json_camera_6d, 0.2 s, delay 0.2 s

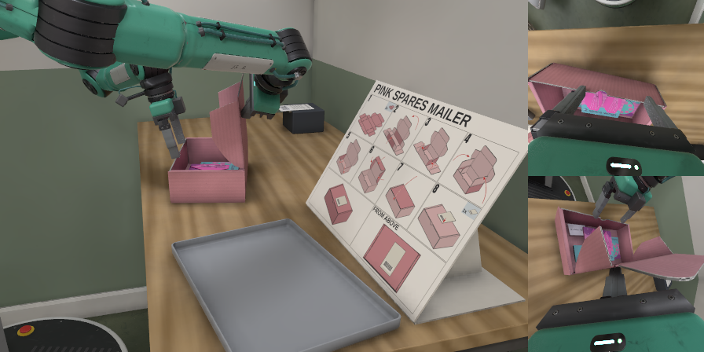R -36 -138 1025, -38 38 84, -2 -91 40, 0. L -212 -75 1169, 25 90 35, -5 -35 93, 110. Base. Camera 436, 0 -93 -36
{"right": {"position": [-0.036, -0.138, 1.025], "rotation": [-0.925, -0.135, -0.355, -0.021, -0.915, 0.404], "gripper": 0.000}, "left": {"position": [-0.212, -0.075, 1.169], "rotation": [-0.968, 0.246, 0.045, -0.046, -0.352, 0.935], "gripper": 0.110}, "base": [0.000, 0.000, 0.000]}

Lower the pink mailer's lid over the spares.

{"right": {"position": [-0.074, -0.128, 1.042], "rotation": [-0.951, -0.123, -0.285, -0.011, -0.905, 0.426], "gripper": 0.000}, "left": {"position": [-0.215, -0.066, 1.172], "rotation": [-0.932, 0.351, 0.089, -0.045, -0.356, 0.933], "gripper": 0.110}, "base": [0.000, 0.000, 0.000]}
